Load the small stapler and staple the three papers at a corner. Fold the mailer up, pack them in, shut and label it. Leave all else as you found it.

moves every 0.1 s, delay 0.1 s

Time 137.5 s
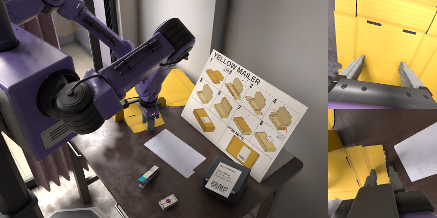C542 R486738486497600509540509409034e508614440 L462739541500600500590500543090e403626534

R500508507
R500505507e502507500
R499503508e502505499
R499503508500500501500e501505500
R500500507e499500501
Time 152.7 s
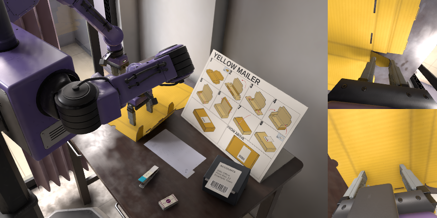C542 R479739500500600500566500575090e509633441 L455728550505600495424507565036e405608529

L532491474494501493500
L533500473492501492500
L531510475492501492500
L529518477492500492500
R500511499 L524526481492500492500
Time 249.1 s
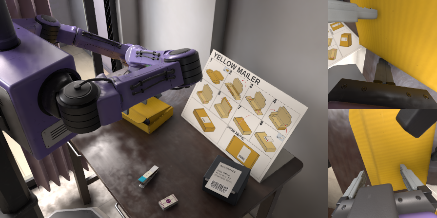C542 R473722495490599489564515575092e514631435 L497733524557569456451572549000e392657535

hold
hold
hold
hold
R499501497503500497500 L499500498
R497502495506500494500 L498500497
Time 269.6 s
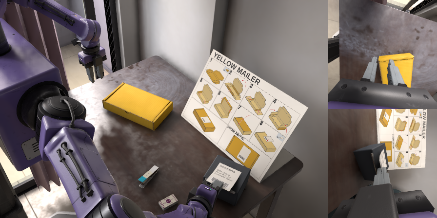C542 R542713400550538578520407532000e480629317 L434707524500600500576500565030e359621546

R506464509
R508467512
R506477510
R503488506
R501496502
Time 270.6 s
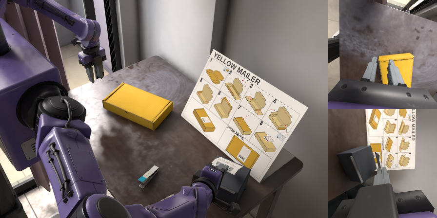C542 R545699404550538578520407532000e474624315 L434707524500600500576500565030e359621546

R480500550500500500500 L547501505496488494500
R478501551 L549501505496488494500
R477500549 L548500505495488494494
R475501550 L550502506495487493500
R472502554500500500500 L554506506494486493500
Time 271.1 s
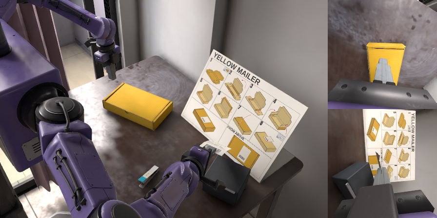C542 R536699425550537579520407531000e482632318 L454708526508599494563499578000e374621546

R470503557 L547520506495488494500
R468503558 L536534504496491496500e528523496
R470502552 L519532502
R472501545e537507541 L508520501
R475501538e534500542
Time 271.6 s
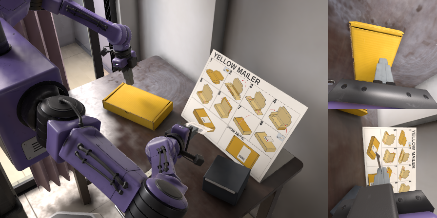C542 R524701448550537578520407531000e499636334 L468718527514599490553501585000e385628544

R473500537e536492551
R468500541e538487566
R462501546499499500500e536485581
R458501549e529486592
R455502548e520487596
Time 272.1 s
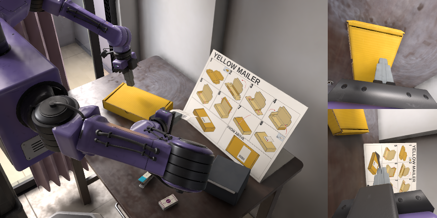C542 R511701466549537579520407532000e514632362 L468718527515598491553500585000e384629544

R452504546e509491597
R451508544e497493599
R451510545e485491601
R451512545e473490600
R450513543e462490595
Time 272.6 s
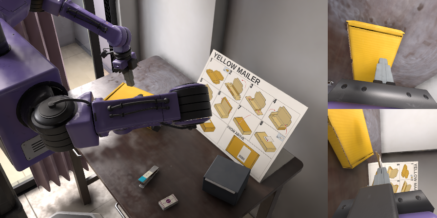C542 R491704485549537579520407532000e513628403 L468718527515598491553500585000e384629544

R450514543e453491587
R452514544e446492578
R462511536e455494556
R477506522e471496532
hold
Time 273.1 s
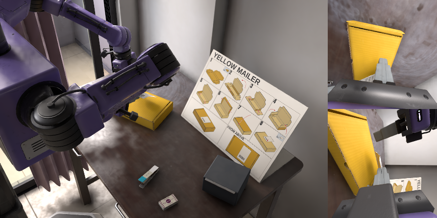C542 R474709502549537579519407532000e495625432 L468718527515598491553500585000e384629544

hold
hold
hold
hold
hold
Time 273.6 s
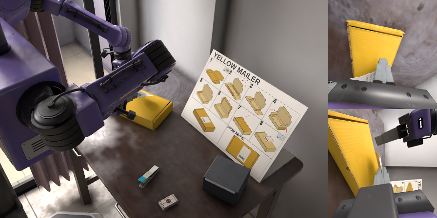C542 R474709502549538579520407532000e495625433 L468718527515598491553500585000e384628544

R500500500
R502505502e494500505
R503511504e490501509
R502516504e489505510
R501517501e490508509
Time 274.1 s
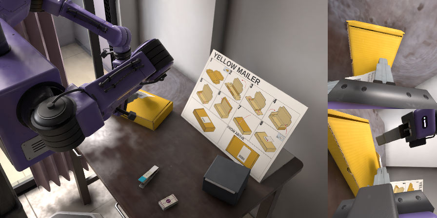C542 R474711503549537579520407532000e493625434 L468718527515598491553500585000e384629544

R499519498e494512506
R499519497 L502500499
R498520497 L510501493
R498520497 L519502486
R499518498 L526502481
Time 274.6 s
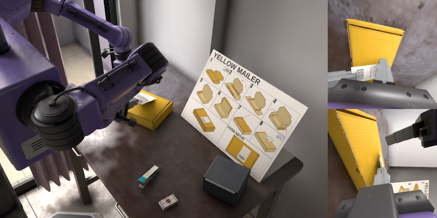C542 R474720502549537579520407532000e490631437 L470718525515598491553500585000e387629543

R499516498 L529502479
R500513499 L529504478
R500511499e498507501 L527508479e527510487
R500507499e502507498 L524515482
Re501504499 L519521485
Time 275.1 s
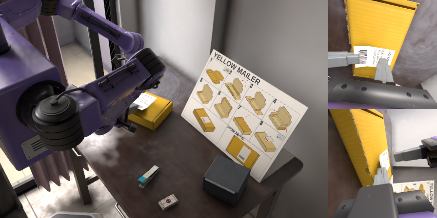C542 R474725502549538579520407532000e488634438 L481720517514599491553500585000e397630539

L513521490
L506518495
L502515499
L500513500
L500510500
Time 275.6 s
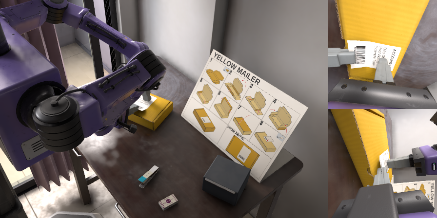C542 R474726502549538579520407532000e489635438 L485727514514599491553500585000e404636535

hold
hold
hold
R498497500500500500512
R497495499
R497495499
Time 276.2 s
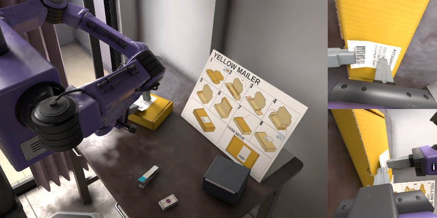C542 R474726502549537579519407532011e489635438 L485728514514599491553500585000e404636534

hold
R499499498
R498501495
R496501492
R495500490
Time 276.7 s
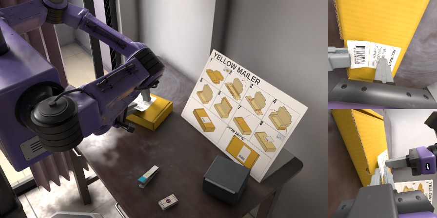C542 R472724500549538579519407532012e488634438 L485728514515599491553500585000e404636534

R493497486
R491495484e498494502
R493495487e499496501
hold
hold
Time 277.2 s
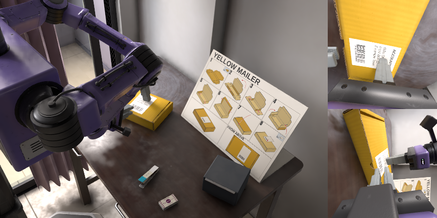C542 R469723494549538579520407532012e487632439 L485728514515599491553500585000e404636534

hold
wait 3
R502502502
hold
hold
hold
